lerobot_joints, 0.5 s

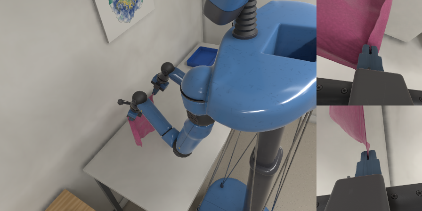R joints -9 15 110 1 -95 -82, 597 -132 1124, 50 10 -86, 87 -1 50, 2. L joints -14 16 108 -7 -96 -157, 597 111 1122, 50 0 -87, -17 98 -10, 2. Torso joints 838. Base. Camera -194 735 2086, 50 -54 -68, -82 -55 -16
{"right_j1.pos": -8.6, "right_j2.pos": 15.2, "right_j3.pos": 110.5, "right_j4.pos": 1.5, "right_j5.pos": -95.1, "right_j6.pos": -82.1, "right_grip.pos": 2, "left_j1.pos": -14.5, "left_j2.pos": 16.4, "left_j3.pos": 108.4, "left_j4.pos": -7.1, "left_j5.pos": -95.8, "left_j6.pos": -156.5, "left_grip.pos": 2, "t1.pos": 838.1, "forward.pos": 0.0, "left.pos": 0.0, "turn_left.pos": 0.0}

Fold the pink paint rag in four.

{"right_j1.pos": -8.6, "right_j2.pos": 15.1, "right_j3.pos": 110.5, "right_j4.pos": 1.3, "right_j5.pos": -94.7, "right_j6.pos": -82.3, "right_grip.pos": 0, "left_j1.pos": -14.3, "left_j2.pos": 16.4, "left_j3.pos": 108.6, "left_j4.pos": -6.9, "left_j5.pos": -96.0, "left_j6.pos": -156.3, "left_grip.pos": 0, "t1.pos": 838.1, "forward.pos": 0.0, "left.pos": 0.1, "turn_left.pos": 0.0}
